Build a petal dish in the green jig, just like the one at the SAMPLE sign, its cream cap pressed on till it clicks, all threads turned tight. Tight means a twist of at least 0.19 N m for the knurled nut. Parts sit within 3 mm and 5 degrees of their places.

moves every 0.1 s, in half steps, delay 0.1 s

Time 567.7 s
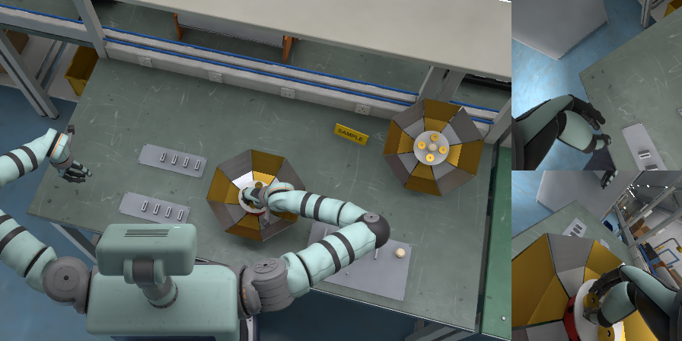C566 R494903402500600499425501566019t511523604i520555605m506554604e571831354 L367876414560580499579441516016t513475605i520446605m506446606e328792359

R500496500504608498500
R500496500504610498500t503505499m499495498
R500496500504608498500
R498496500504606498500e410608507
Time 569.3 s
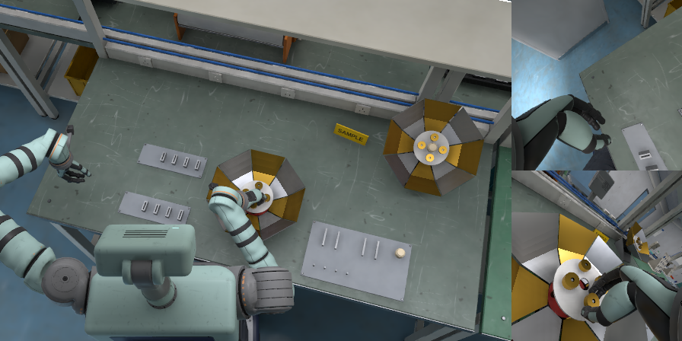C566 R494902402500600500587500549021t514522604i520554605m505556606e512889333 L366876414560580499579441516016t513475605i520446605m506446606e328792359

Rt500495500i500505500m500505500
Rt500497500
R502498500t499498500
Ri500502501
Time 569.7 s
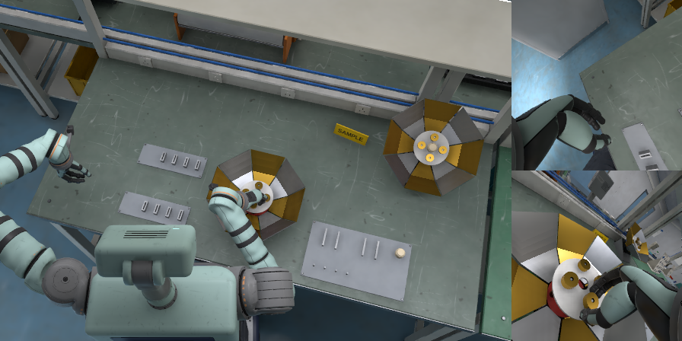C566 R494902402501600500587499549029t513518604i520559605m505560606e512889333 L366876414560580499579441516016t513475605i520446605m506446606e328792359

R502496498500498500500
R502494498502478500500i500501500m500502500e530498500
R500492498502454498500
R502490498502428498500e630466522
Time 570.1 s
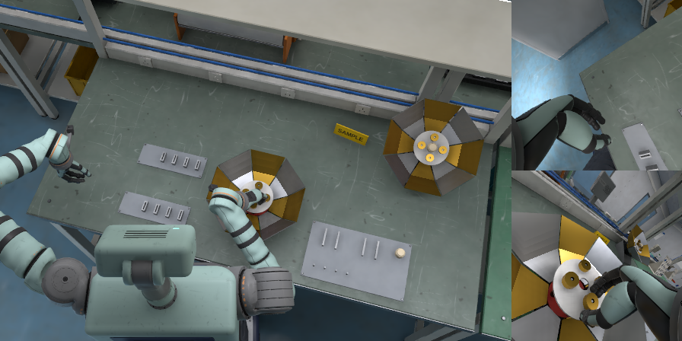C566 R494902402501600501584499555031t513517604i520561606m505560605e514889333 L366876414560580499579441516016t513475605i520446605m506446606e328792359

R504488498500406500500
R504490496498394502500
R504490496498392502500t500503500i500499500m500498500
R502488496498392502500t500508500i500493500m500492500
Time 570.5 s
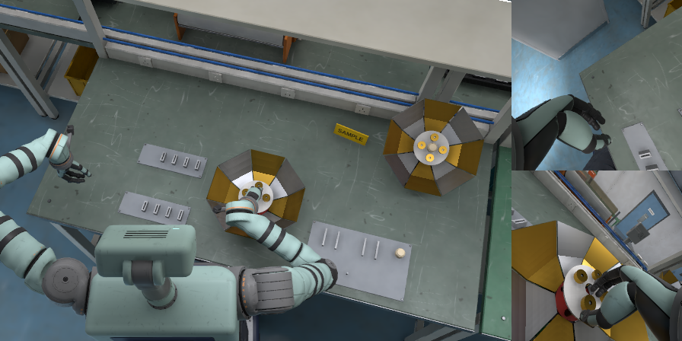C566 R494900402502600503532497595032t513517604i520561605m505562605e548874340 L367875414560580499579441516016t513475605i520446605m506446606e328792359

R502488496498392502500t500504500i500496500m500496500
R500490498498392502500t500505499i500498500m500498499
R500494498498392502500t500502500i500498500m500497500
R502496500498394504500t500504500i500496500m500495500
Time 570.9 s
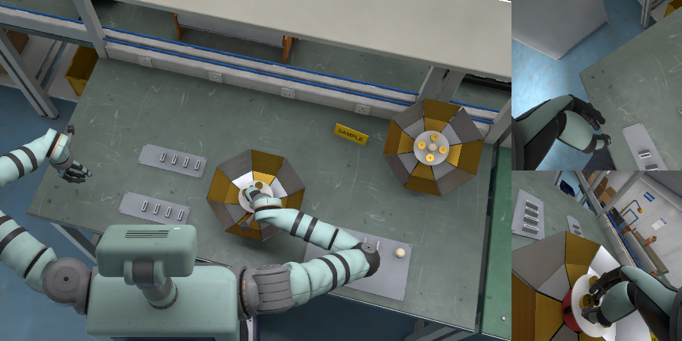C566 R494899401501600502452499588022t513522604i520557605m505557605e570849343 L367875414560580499579441516016t513475605i520446605m506446606e328792359

R504494502498398504500m500496500
R504494504498398502500t500504500i500496500m500501500e487466546
R502494502498396502500i500499500m500497499
R498494500498394502500t501506498i500498499m500496499
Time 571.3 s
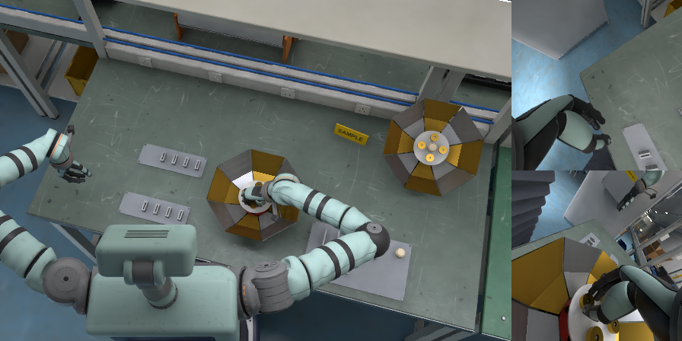C566 R495899402500600501403500526015t513526604i520553605m505554605e571834352 L367876414560580499579441516016t513475605i520446605m506446606e328792359

R496494498498392502500t500501500i500499500m500497500
R496494498498392500500t500502500i500499500m500500499
R498496500498394500500t500497501i500501501m500500501
R498496500498412500500t500499500i500501500m500499500
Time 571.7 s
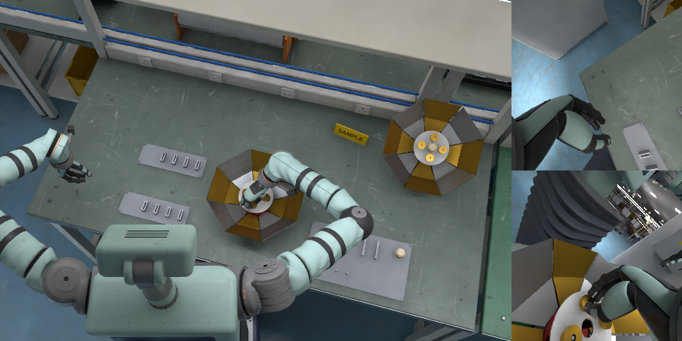C566 R495899402499600500415499447010t513529604i520551605m505551605e561837365 L367875414559580499579441516016t513475605i520446605m506446606e328792359

R498496498500440498500t500504499i500498500m500497500
R500496498500468498500t500499500i500499500m501500500
R500496498500488498500m500501500
hold
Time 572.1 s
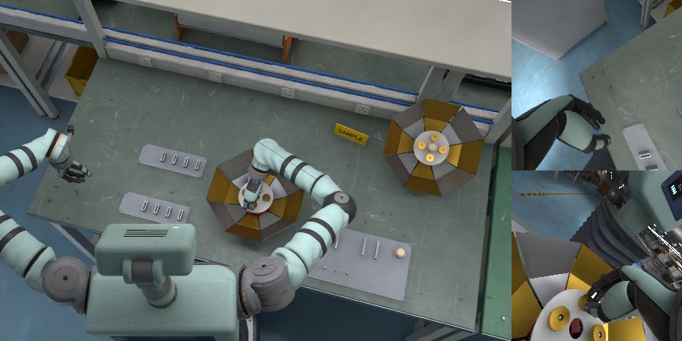C566 R495899402499600499449499414008t513530604i520551605m505550605e553837373 L366876414560580499579441516016t513475605i520446605m506446606e328792359

hold
hold
hold
hold
hold
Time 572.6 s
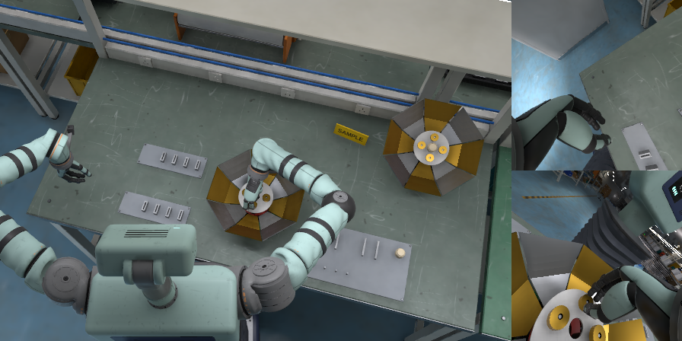C566 R494899402500600499450499413011t513528604i520551605m505551605e552837374 L367876414560580499579441516016t513475605i520446605m506446606e328792359

hold
R500500496498500502500
R500502496
R502504498
R502506498
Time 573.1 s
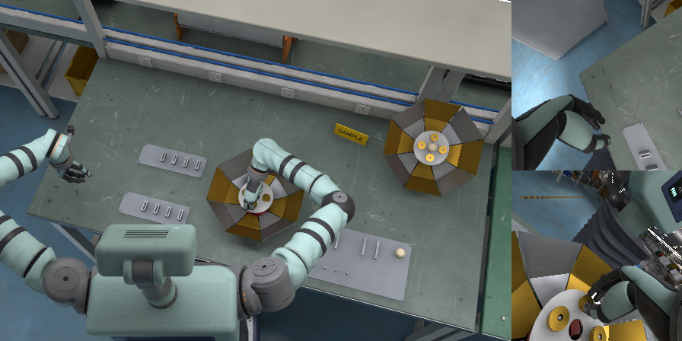C566 R494899402499600498450498413011t513528604i520551605m505551605e552838374 L367876414560580499579441516016t513475605i520446605m506446606e328792359

R502508498500504500500
R502512498500508500500t500503499i500499499
R502516498500516500500t501508498i499496499m500498500
R502518498500526500500t501513496i499494498m500495499
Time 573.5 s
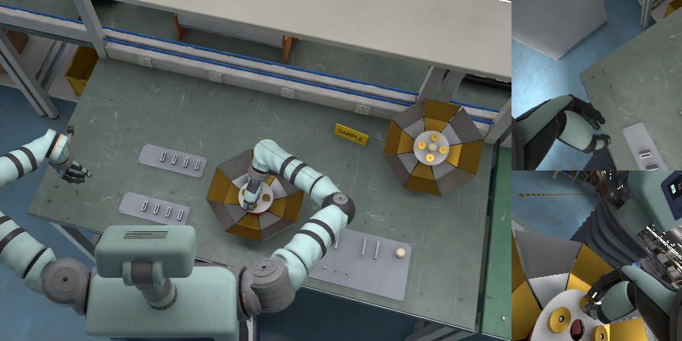C566 R494900402498600499446498416011t512527604i520550605m505551604e552838373 L366875414560580499579441516016t513475605i520446605m506446606e328792359

R502520500498536498500t503519493i498491497m500492497
R502520500498544498500t503520493i498491497
R502520502500546500500t504519493
R502518500500548500500t504516494i498492497m499498499
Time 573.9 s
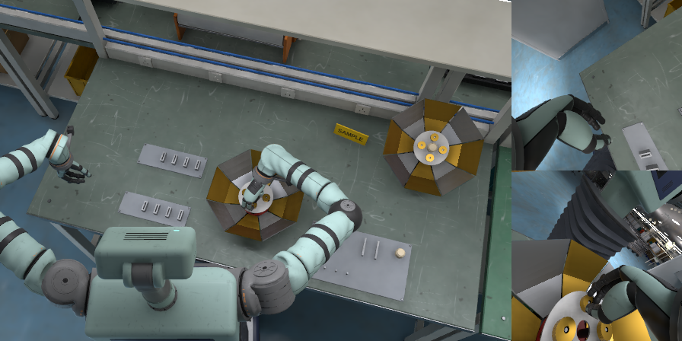C566 R495900401499600499425498434005t510530603i520550605m505545602e557839369 L367875414560580499579441516016t513475605i520446605m506446606e328792360

R500518500500548500500t504512496i498493498m500502501
R500518502500548500500t505507498i498495499m500504502
R500518502500548500500t504505499i498497499m500505502
R500518502500548500500t504502500i499498500m500504502
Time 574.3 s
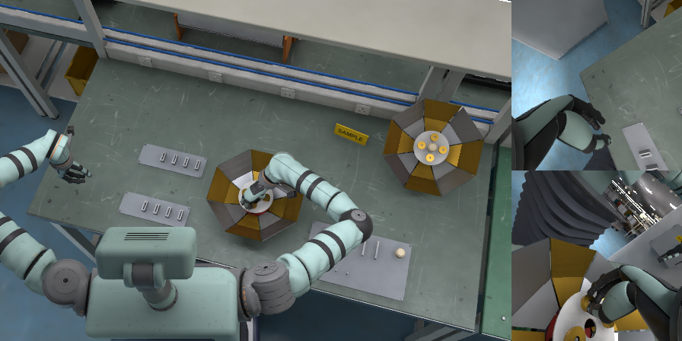C566 R495900401498600499406498465005t509531603i521550605m505546602e563839362 L367875414560580499579441516016t513475605i520446605m506446606e328792360

R500518502500548500500t504501500m500503502e522498472
R502518502500548500500e520496474
R502518502500548500500t505503500e520498474
R504518502500548500500t506503500
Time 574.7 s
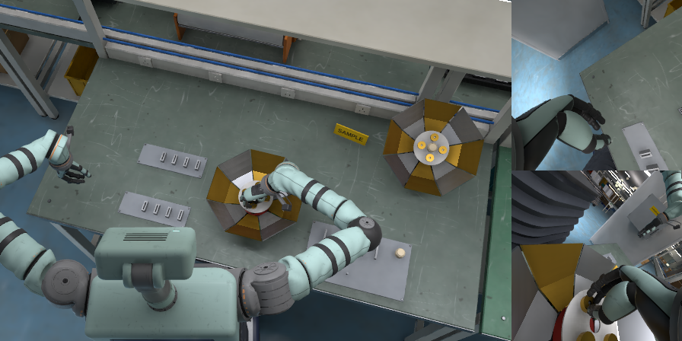C566 R494900401498600500400498501006t507529603i521548604m505548603e568837357 L366875414560580499579441516016t513475605i520446605m506446606e328792360

R506518502498548500500
R506518502498550500500t507503500
R506518502500550500500t507502500
R506518500500548500500
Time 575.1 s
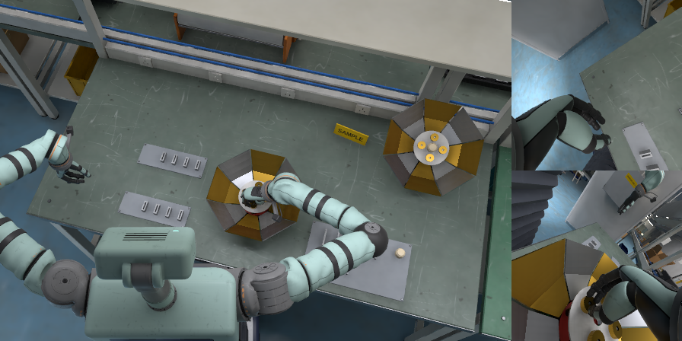C566 R494900401498600501407498536006t505529603i521548604m505548603e571835352 L366875414560580499579441515016t513475605i520446605m506446606e328793359

R508518500498548500500t508501501i499502501m500502502
R508518500498548500500t508502501
R508518500498548498500t508503500i499500500m500501501
R506518498498550498500
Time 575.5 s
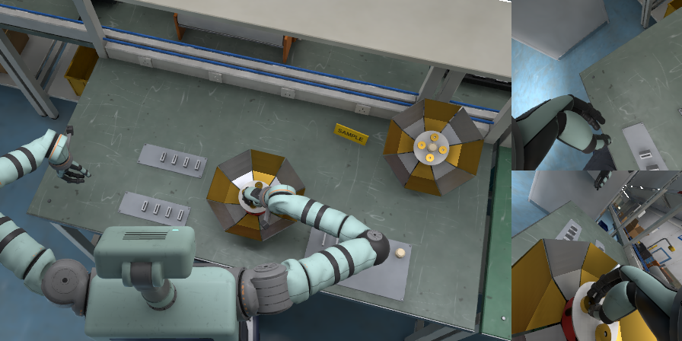C566 R494900401498600502425498566006t505530603i520548605m505549603e572838348 L366876414560580499579441516016t513475605i520446605m506446606e328793360

R506518498498550500500t508501500i499501500m500502501
R508518498498550500500
R508518498500550500500t508504500i499500500m500499501
R510518498500550500500t507508498i499498499m499496500
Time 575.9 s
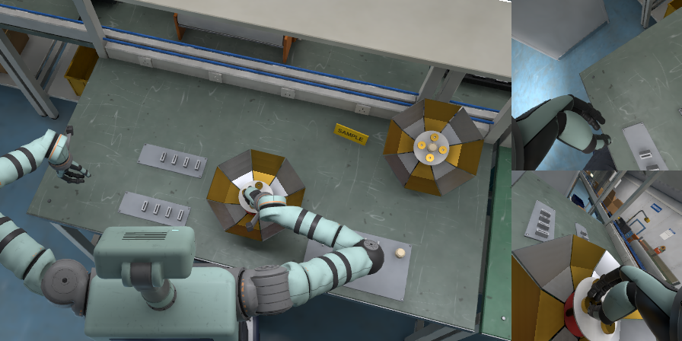C566 R494900401499600502454498589008t506530603i520549604m506552603e570847344 L366876414560580499579441516016t513475605i520446605m506446606e328793360

R510518498498550500500t508513496i499494498m499493499
R506518498496550500500t508514496
R506518498498550498500t508513496
R506516496498548498500t509512496
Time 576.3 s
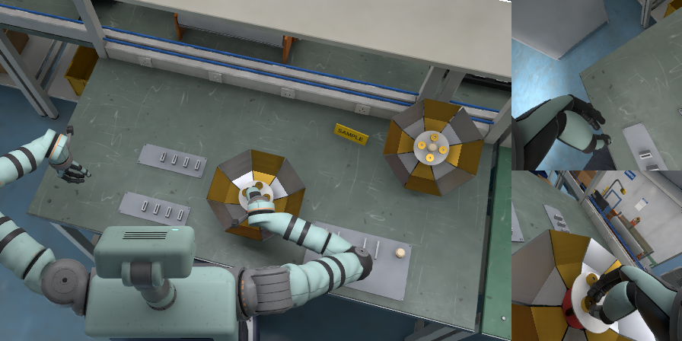C566 R494900401499600502489497599006t504531602i520549604m506550603e565857342 L366876414560580499579441516016t513475605i520446605m506446606e328792360

R508516496498540500500t509510498i498496499m499496500
R508516494498532500500t510508498i499497499m499497500
Rt510504500i499498500m500502502
Rt510502501i498499500m500502502
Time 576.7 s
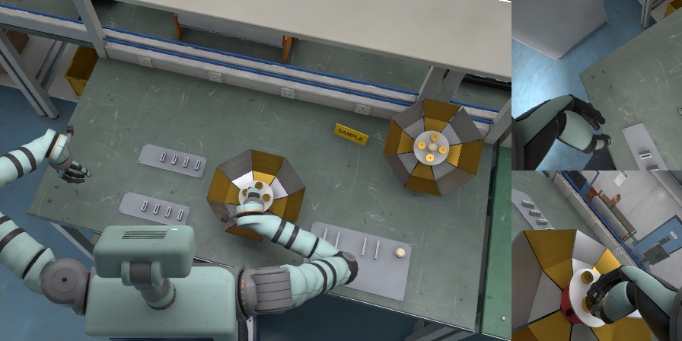C566 R494900401500600503515497599004t504532602i521549604m505548603e557867341 L366876414560580499579441516016t513475605i520446605m506446606e328792360

R510516498498504500500t508500501i498500500m500502502
Rt507499501m500503502
Rt507498501i499501500
Rt507497501m500504502
R508510498
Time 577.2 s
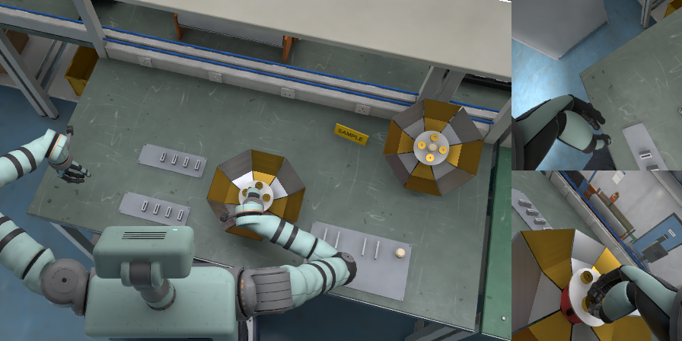C566 R494900401500600503516497599005t506531603i521550604m505548603e556868341 L366876414560580499579441516016t513475605i520446605m506446606e328792360

R508504498t507501501i499499501m500502502
R508496498t506505500i499497500m500500501
R506490496t504507498i498495499m500499500
R504488496t502504499i499497499m500499500
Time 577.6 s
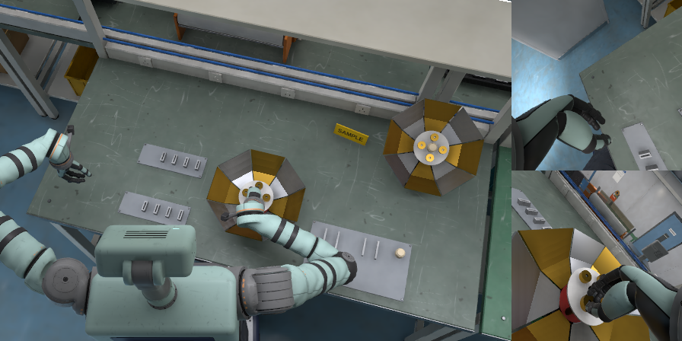C566 R494900401500600502516498599007t511531604i521551606m505549604e556868341 L367876414560580499579441516016t513475605i520446605m506446606e328793359

R502488498t501498500i499500499m500503501
Rt500490502i501506501m500505502
R500498498500498500500t500493502i501503501m500503501
R498498500500484500500
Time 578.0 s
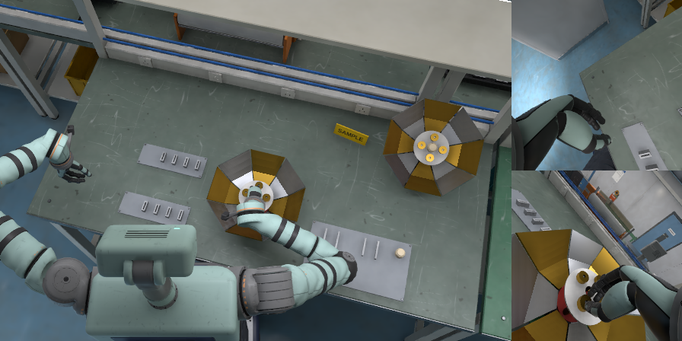C566 R495898401500600502517498599009t513529604i520551605m505551605e556868341 L367875414560580499579441516016t513475605i520446605m506446606e328792359

R498498504500464500500
R496500506498436500500
R494500508498410500500
R494498510500396502500
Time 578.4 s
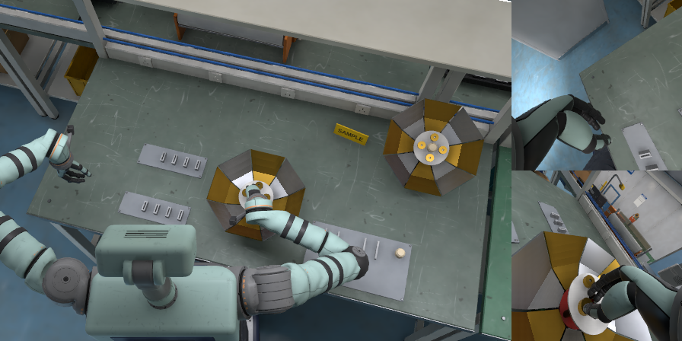C566 R494899402501600501479499598011t513527604i520551605m505552605e563860343 L367875414560580499579441516016t513475605i520446605m506446606e328792359

R494496512500390502500
R494496514500390502500
R494494518500394504500
R494494518498394504500
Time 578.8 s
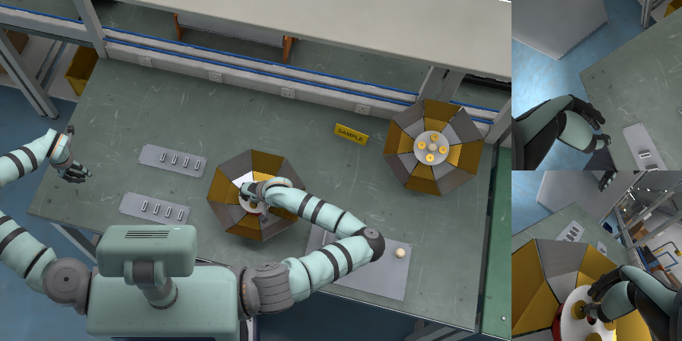C566 R492899405501600501414500550011t513527604i520551605m505552605e570841350 L367875414559580499579441516016t513475605i520446605m506446606e328792359

R492496516498392502500
R488494514498388502500
R488494512498388502500
R488496512500392502500
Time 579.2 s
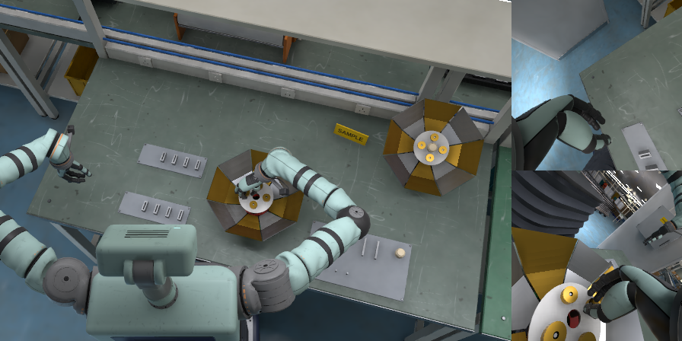C566 R490898409499600500405499470011t513527604i520551605m505552605e561839364 L367875414559580499579441516016t513475605i520446605m506446606e328792359

R490496512500398500500
R492496508500420500500
R494496504500448498500
R498496500500474498500
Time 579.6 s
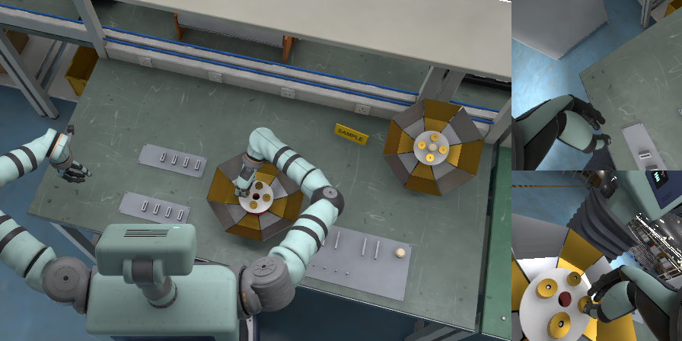C566 R488898412498600498444498417011t513527604i520551605m505552605e546840378 L366876414560580499579441516016t513475605i520446605m506446606e328792359

hold
R502498498500498500500
hold
R502498498
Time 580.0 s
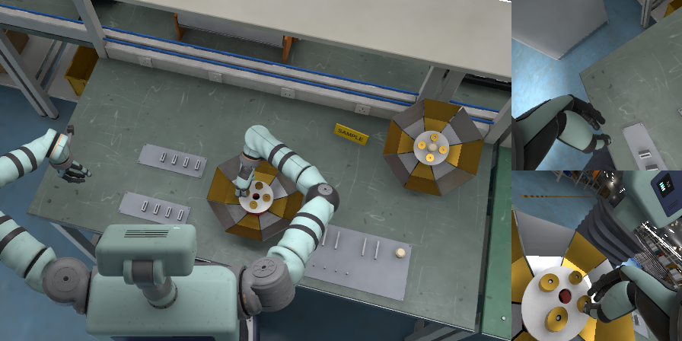C566 R488898412498600498451498413011t513527604i520551605m505552605e542839380 L367875414560580499579441516016t513475605i520446605m506446606e328792359

R502502498500500498500
R504506498
R504508498
R502508498
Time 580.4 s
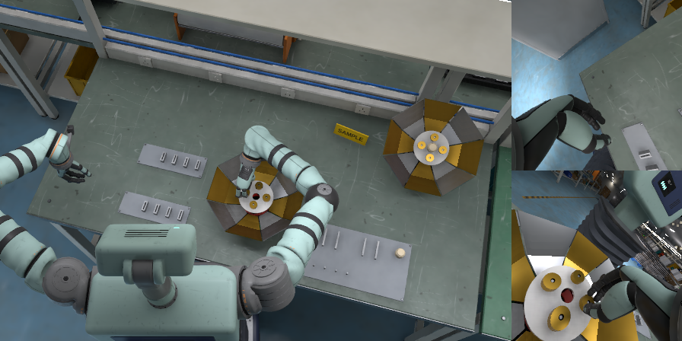C566 R489900412499600498451498413011t513527604i520551605m505552605e542840380 L366876414560580499579441516016t513475605i520446605m506446606e328792359

R502510498500504500500
R502514498500508500500
R502518500500516500500i499501500m501500502
R502520500500524498500t500501500
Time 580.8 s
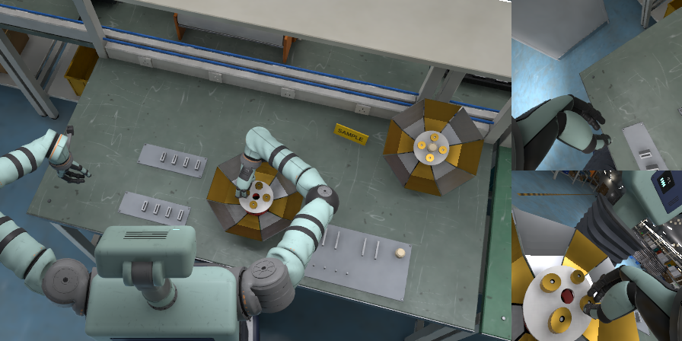C566 R489900412499600498447498415011t513527604i520550605m505551604e542840380 L366875414560580499579441516016t513475605i520446605m506446606e328792359

R504522500500534498500
R504522502500544500500t500503499i499500500m500502501
R506522502500548500500t500508498i500498499m499500500
R506522502500548500500t501512496i499495498m499497499
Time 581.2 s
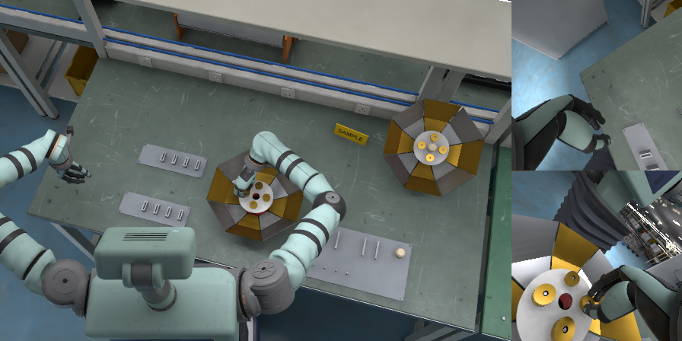C566 R488900412499600499425498434011t513527604i520550605m506551604e547841376 L366875414560580499579441515016t513475605i520446605m506446606e328793360

R504522502498548500500t502517494i499493498m499495498
R504520502498548498500t503520492i498490497m500493497
R504520502500548498500m500494498
R504520502502548500500t505518493m500497499
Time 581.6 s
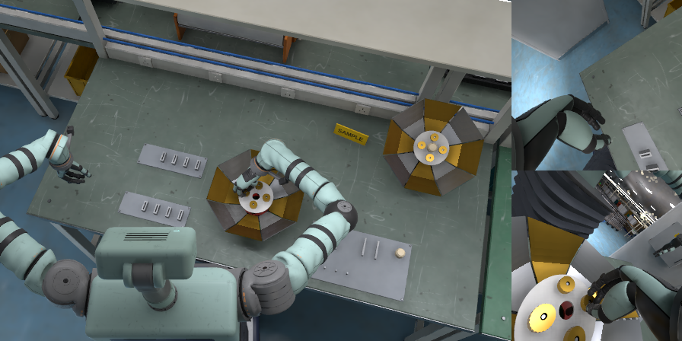C566 R489900412499600499407498464005t510530603i521550604m505545601e554842370 L367875414560580499579441515016t513475605i520446605m506446606e328793360

R502520502502548500500t505515495i497492498m500501501
R502520502500548498500t506510497i497494499m500503502
R502520504500548498500t506506499i498496500m500505503
R504520504502548500500t506503499i498498500m500505502
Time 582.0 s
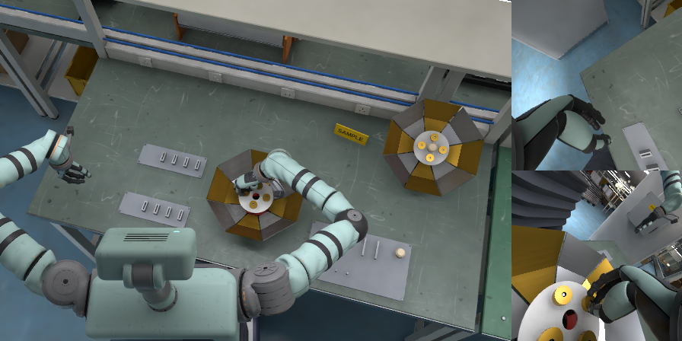C566 R489900411498600500400498500003t507532603i521549604m505546602e560842364 L367875413560580499579441515016t513475605i520446605m506446606e328793360

R504520504502548500500t506502500i498499500m500505502
R504520504500548498500t506500501
R506518504500550500500t507499501i499500500m500505502
R506518504500550500500
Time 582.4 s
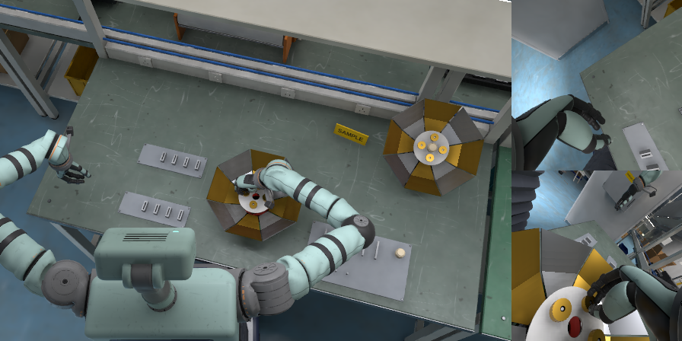C566 R489900411499600501406498535005t505531603i521550605m505548602e564840359 L366875413560580499579441515016t513475605i520446605m506446606e328793359

R508520502498548498500
R508520502498548498500t508502501m500502502
R508520502500550500500t508505499i498497500m500500501
R508520500500550500500t508508498i498496499
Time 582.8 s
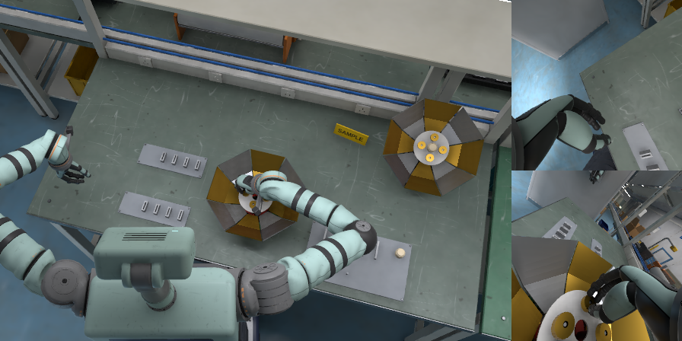C566 R488900412499600502425498566006t506531603i521549604m505549603e566842356 L366875414560580499579441515016t513475605i520446605m506446606e328793359

R508520500498550500500t508507499i498497500
R508520502498550500500t508505499
R510518500500550498500m500500501
R510518500498550498500t509502500i498499499
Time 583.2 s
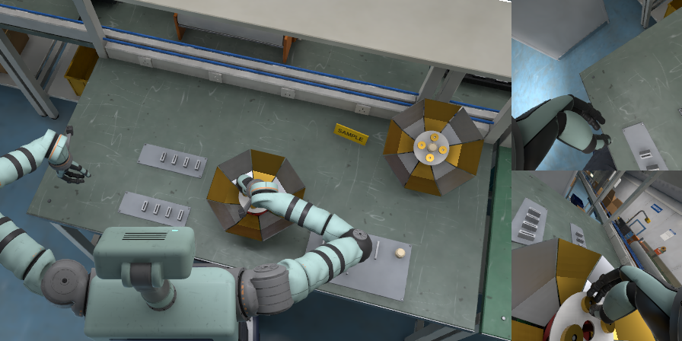C566 R488900412499600502454498589005t504531602i521549605m505550603e564850352 L366875414560580499579441516016t513475605i520446605m506446606e328793360

R510520500498550500500t508501501i499500500m500501502
R510520500498548498500t508500501
R508518498498542498500t509502500i499499500m500501501
R508520496498534498500m500501501
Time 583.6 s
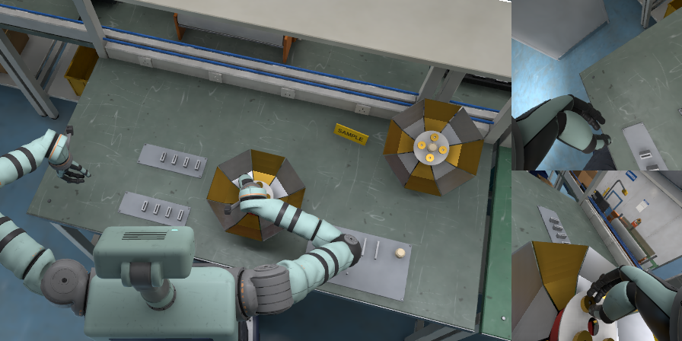C566 R488900412500600503487497599006t505531603i521549605m505550603e558859351 L366875414560580499579441516016t513475605i520446605m506446606e328792360

R510520498498520500500t507502500
Rt508504500i498498500m500499501
Rt508508498i498496499m500497500
Rt508510497i498495498
R510520498498504498500t508509498i498496498
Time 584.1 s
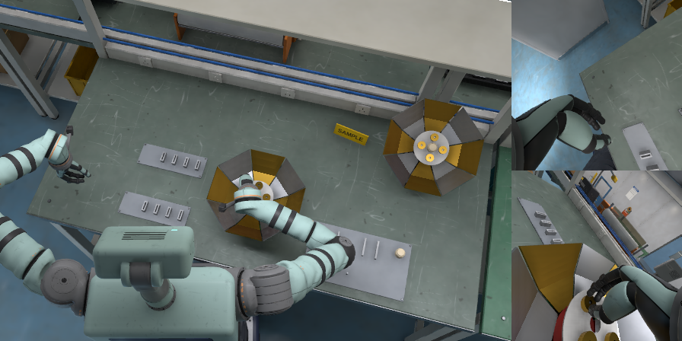C566 R488900412500600503498497600006t506531603i521549605m505551603e555863351 L366876414560580499579441516016t513475605i520446605m506446606e328792360

R510518498498514498500t508508499i498496499
R508518498498528500500t508508498
R508518498498534500500
R508518498498536498500t508505499i498497499m500501501
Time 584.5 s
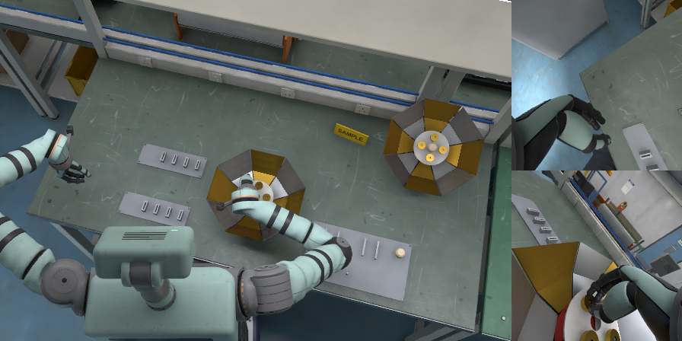C566 R488900412500600503508497600004t505532602i522550605m505548603e552866351 L366875414560580499579441516016t513475605i520446605m506446606e328792360

R508518496498538498500t509502501i498498500m500502502
R508518496498540500500t509500501i498499500m500503502
R510518496498538500500t509499501i498500500m500503502e454532489
R510520496496534498500t508498501i498501500
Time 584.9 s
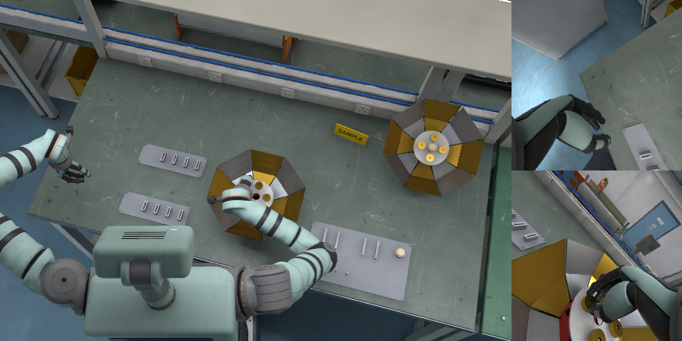C566 R488900412501600503535497594005t505532603i522549605m505549603e542874350 L366876414560580499579441516016t513475605i520446605m506446606e328792360

R508520496496522498500t507498501m500503502
R506520494498508500500t507500501m500502502
Rt507504500i499497500m500500501
Rt507508498i498495499m500499500
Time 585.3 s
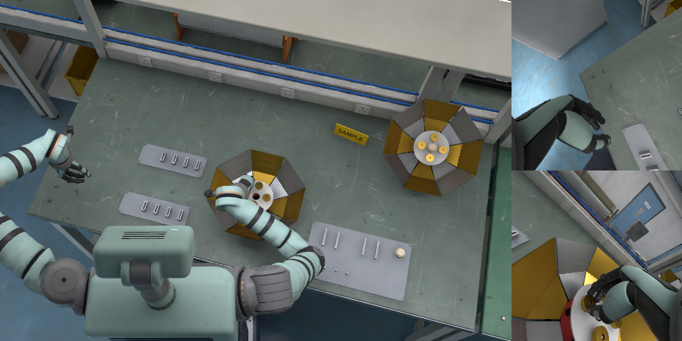C566 R488900412502600502549497587006t506531603i521550604m505549603e536878349 L366876414560580499579441516016t513475605i520446605m506446606e328792360

R508520494498504500500
R506520494498514500500t507506499i498496499
R506520494496526500500t507505499i498497499m499500501
R506520496496534500500t508504499
